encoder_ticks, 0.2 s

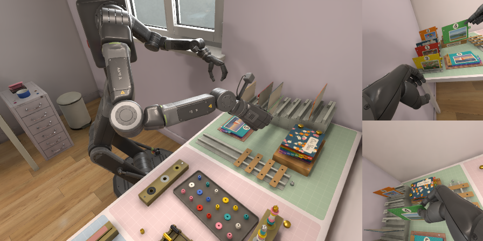R joints -14 50 11 101 34 -38 110, 474 -486 173, 76 47 -45, 35 -88 -33, 0, tips 15 41 124, 17 52 125, 7 45 63, -10 43 56, -22 42 50. L joints 41 21 -58 86 52 -44 16, 491 -41 116, -6 -37 -93, -80 58 -18, 31, tips 15 -24 124, 21 -70 125, 4 -69 125, -12 -70 122, -28 -72 109. Torso joints 394. Base. Camera 1 -998 644, 21 77 -60, 95 -31 -7
1888,2621,2171,3202,2434,1620,3305,0,15,41,124,17,52,125,7,45,63,-10,43,56,-22,42,50,2515,2290,1390,3027,2641,1552,2229,31,15,-24,124,21,-70,125,4,-69,125,-12,-70,122,-28,-72,109,394,0,0,2048

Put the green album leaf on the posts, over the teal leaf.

1892,2679,2154,3204,2606,1525,3345,0,17,50,120,18,42,121,7,45,63,-10,44,56,-22,42,50,2515,2290,1391,3028,2640,1551,2230,31,15,-24,124,21,-70,125,4,-70,125,-12,-70,122,-28,-72,109,393,0,0,2048
